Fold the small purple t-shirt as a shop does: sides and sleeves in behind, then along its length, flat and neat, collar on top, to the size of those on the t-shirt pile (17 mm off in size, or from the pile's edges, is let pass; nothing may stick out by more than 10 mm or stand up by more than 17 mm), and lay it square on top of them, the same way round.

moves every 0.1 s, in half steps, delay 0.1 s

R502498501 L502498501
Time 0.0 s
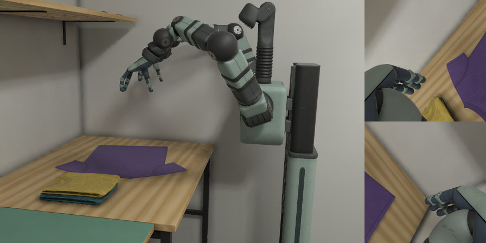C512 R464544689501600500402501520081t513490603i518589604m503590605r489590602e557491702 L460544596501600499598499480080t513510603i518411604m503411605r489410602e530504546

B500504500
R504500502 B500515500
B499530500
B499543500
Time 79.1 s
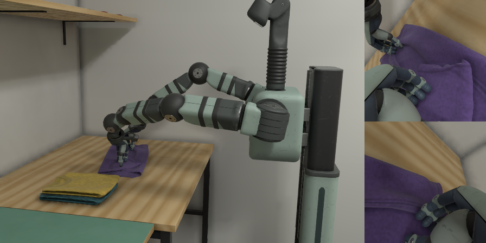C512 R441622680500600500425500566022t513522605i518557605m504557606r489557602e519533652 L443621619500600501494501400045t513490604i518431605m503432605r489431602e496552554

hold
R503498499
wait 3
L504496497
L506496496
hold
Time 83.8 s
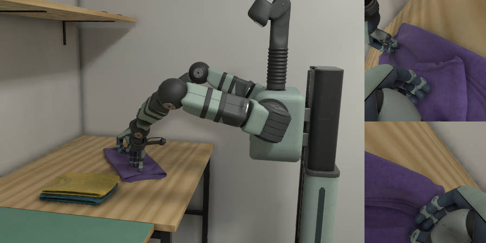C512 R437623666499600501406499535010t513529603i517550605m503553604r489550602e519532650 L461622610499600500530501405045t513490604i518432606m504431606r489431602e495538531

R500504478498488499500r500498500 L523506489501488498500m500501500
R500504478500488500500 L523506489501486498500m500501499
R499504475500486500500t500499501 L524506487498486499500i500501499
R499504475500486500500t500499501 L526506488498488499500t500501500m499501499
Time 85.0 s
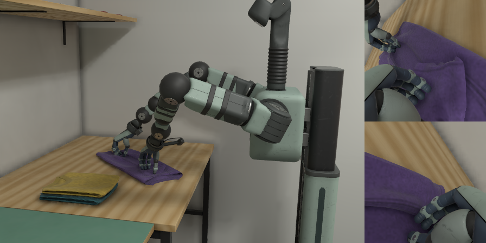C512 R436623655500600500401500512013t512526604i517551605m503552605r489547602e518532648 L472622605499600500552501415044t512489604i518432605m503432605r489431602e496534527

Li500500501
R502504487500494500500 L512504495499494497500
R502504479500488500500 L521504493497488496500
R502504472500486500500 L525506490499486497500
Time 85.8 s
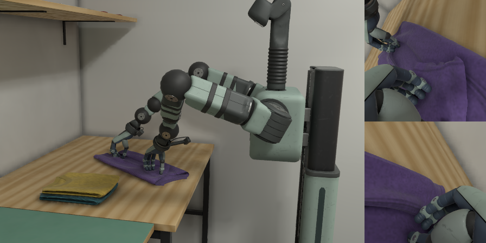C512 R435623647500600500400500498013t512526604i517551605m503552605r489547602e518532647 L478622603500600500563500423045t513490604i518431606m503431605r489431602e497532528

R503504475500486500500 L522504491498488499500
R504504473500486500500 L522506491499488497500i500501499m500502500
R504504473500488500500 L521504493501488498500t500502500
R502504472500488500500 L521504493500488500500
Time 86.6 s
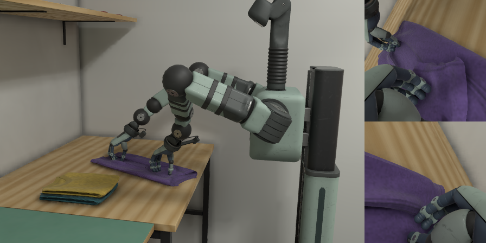C512 R436623637499600500402500480013t512526604i517551605m503552605r489547602e517532644 L486622601500600501576500435045t513490605i517432605m503432605r489431602e498528533

R505504476498488499500 L519504494498490499500m500501500
R505504476501488498500 L519504494498490499500t501501499
R506504474501490498500 L518504495498490499500
R506504474500490500500 L518504495500490500500
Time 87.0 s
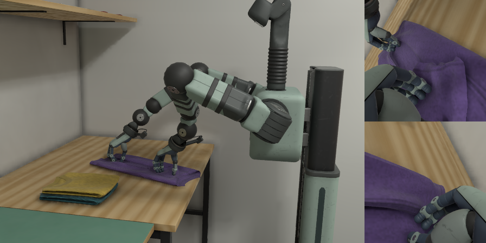C512 R436623632500600500404500473013t512526604i517551605m503552605r489547602e517533643 L489622601500600500581500441045t513489604i517432606m503432605r489431602e499527537

R505504476500488500500 L516504494500490500500
R505504476500488500500 L516504494498490499500t500501500i501500500
R505504476500490500500 L516504494498490499500
R505504476500490500500 L516504494499490497500
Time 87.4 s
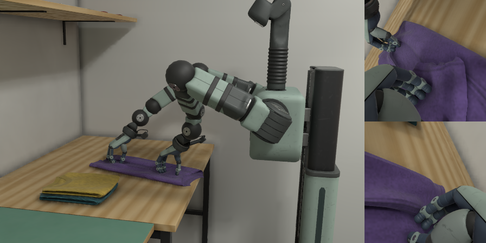C512 R437623628500600500406500465013t512526604i517551605m503552605r489547602e517533641 L491622600500600500585500447045t513490604i518432606m503432605r489431602e500526541

R505504476498490499500 L516504494499490497500t500501501
R507504477498490499500 L515504496500490500500i500501499
R507504477500492500500 L515504496500490500500
R507504477500492500500 L515504496498492499500
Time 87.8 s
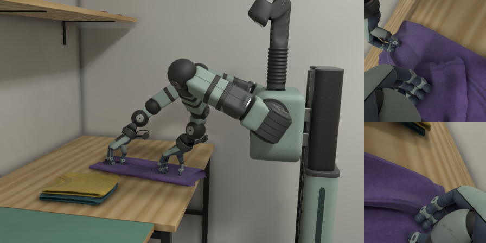C512 R437623623500600500409500458013t512526604i517551605m503552605r489547602e517533640 L494622599500600501589500454044t512489605i518432605m503432605r489431602e502525545

R506504478501490498500 L515504496498492499500
R506504478501490498500 L513502495498492499500i499500500
R506504478500492500500 L513504495501492498500
R508504479500492500500 L512504497500492500500
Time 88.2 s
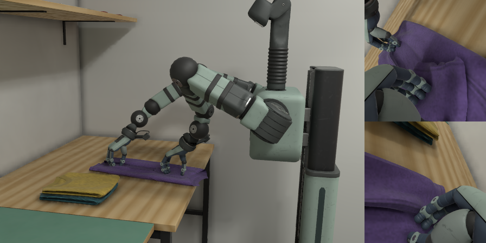C512 R438623619500600500412500453013t512526604i517551605m503552605r489547602e517533639 L496621599501600500591500459045t512489605i517432605m503432605r489431602e503524549

R507504481500492500500 L512502497500492500500
R507504481500492500500 L512504497500492500500
R508504479500492500500 L512504497498492499500i500501501
R508504479500492500500 L512502497498492499500t501502500
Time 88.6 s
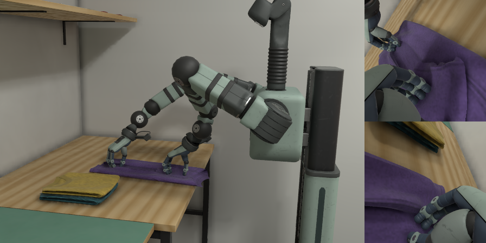C512 R439623615500600500415500448013t512526604i517551605m503552605r489547602e516533637 L498621599500600500594500465045t512489605i517432605m503432605r489431602e505523553

R507504481500492500500 L511504496500492500500
R506504483500492500500 L511504496501494498500
R506504483499494497500 L511502496501494498500i501500500
R507504481499494497500 L511502496500494500500
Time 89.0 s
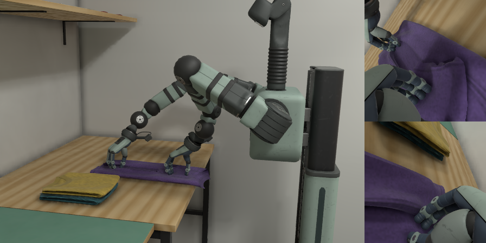C512 R440623612500600500417500444013t512526604i517551605m503552605r489547602e516534637 L499621598501600501595500470045t513490605i518432606m503432605r489431602e506523555

R506504483500494500500 L510504498500494500500
R505504489
R505504494500498500500
Lt500502499
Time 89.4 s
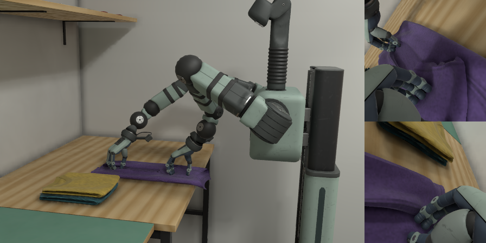C512 R440623611500600500419500442013t512526604i517551605m503552605r489547602e516534636 L500621598500600501596500472045t513490605i518432606m503432605r489431602e507523557

hold
Li500501499
L504502497t500501500r500501500
R503496499498504499500 L502494496i499501499
R502486501498508499500 L501486494t500500501
R501478503498510499500 L496480494501502498500
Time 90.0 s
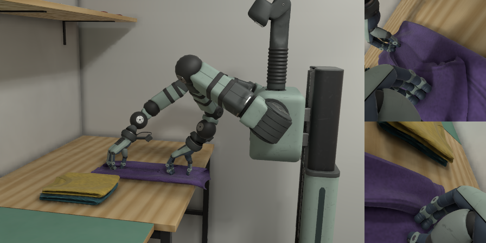C512 R440622611500600499417500444013t512526604i517551605m503553605r489547602e517533636 L500620598501600501596499472045t513491604i517433605m503433605r489432602e507521556

R499474506498512499500 L495476493i500500501r500501500
R497474512498514499500t500498500i500502500m500501500r500503500 L488474492502504501500t500498500
R493476514498516499500t500499500r500505500 L481476493502504501500
R491478518496518498500t500495500i500506500m500505500r500507500 L473476491503504499500t500496500i500502500m500501500r500503500
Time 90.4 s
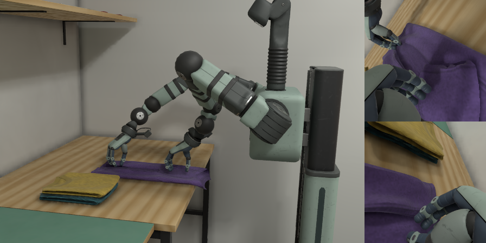C512 R439617612501600498413500451015t512525604i517552605m503553605r489548602e518529636 L498616597501600502595500469044t513490605i517433605m503433605r489432602e506518548

R489482522496518500500t500499500i500503500m500502500r500507500 L468478489t500499500i500501500r500501500
R488484525497518501500t500496500i500505500m500504500r500508500 L461480488501504498500
R489488528498518499500t500499500i500501500m500501500r500504500 L454480489503504499500
R489492528496518498500t500495500i500504500m500505500r500506500 L446482487503504499500
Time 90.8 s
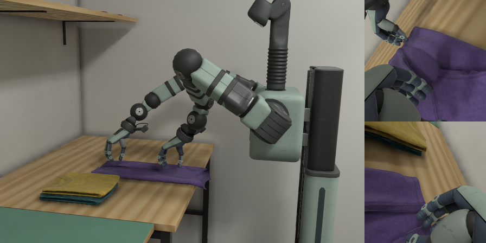C512 R437614617501600495407499464022t512522604i517557605m503557605r489557602e519528638 L490612595502600503594499467041t513488605i517434605m503434605r489434602e505517537

R489498528496518498500t501498500i500501500m500501500r500501500 L442486487503504499500e487518445
R490500526496518498500t501496500i500504500m500504500r500504500 L436492489502504501500t500499500e484524450
R490502524496518498500t500498500i500502500m500501500r500501500 L431494491502504501500i500501500
R492506521497516501500t500497500i500503500m500503500r500503500 L427494491503504499500t500496500i500503500m500501500
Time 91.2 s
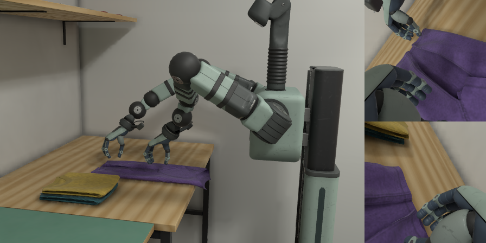C512 R434614623502600493403500477028t513519604i517560605m503560605r489560602e518529640 L476609592502600504593499464041t513488605i517434605m503434605r489434602e502521526

R494508517497516501500 L426498493503504499500t500499500i500501500r500501500
R497508512498514499500t500498500i500502500m500502500r500502500 L424500496503504499500
R498506508498512499500t500498500 L422502500502504501500
R499508506498512499500i500502500m500502500r500501500 L424506501502504501500
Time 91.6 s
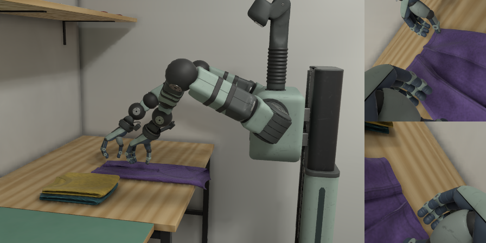C512 R432615626501600491401500487033t513517604i517562605m503562605r489563602e518531641 L460609591504600506592499462039t513486605i517435605m503435605r489434602e500526523

R501508503498510499500i500501500r500501500 L427508504503504499500t500499500i500501500
L430510506503504499500m500501500
L433510510502504501500t500499500m500501500r500501500
L437510511502504501500e484538528
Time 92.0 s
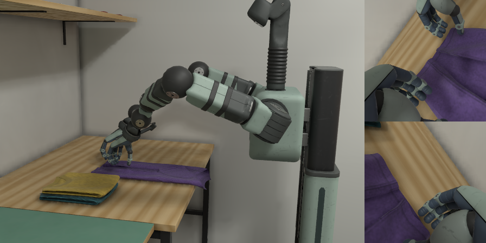C512 R432617627501599490400500493036t512516604i517564605m503564605r489564602e517531640 L442612592505600507591499459037t513486605i517436605m503435605r489434602e497531527

L442510514502504501500i500501500
L448512515
L455512516502502501500r500501500
L462510515502502501500m500501500
